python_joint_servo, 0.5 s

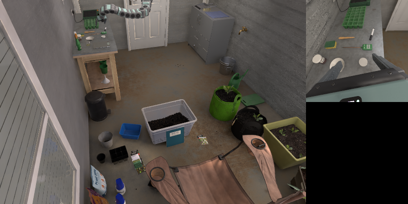R joints -68 26 34 8 -27 -34 -115, 749 -4 1083, 22 -59 -78, -94 -33 -1, 110. Torso joints 293. Base. Camera 761 2718 2032, -19 -72 -66, -97 26 0
arm.servo_j([-1.186, 0.457, 0.586, 0.133, -0.473, -0.589, -2.015])
arm.gripper.move(0.110)
torso.move(0.293)
base.move(0.000, 0.000, 0.000)

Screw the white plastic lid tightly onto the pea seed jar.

arm.servo_j([-0.781, 0.557, 0.535, 0.030, -0.169, -0.561, -2.651])
arm.gripper.move(0.083)
torso.move(0.295)
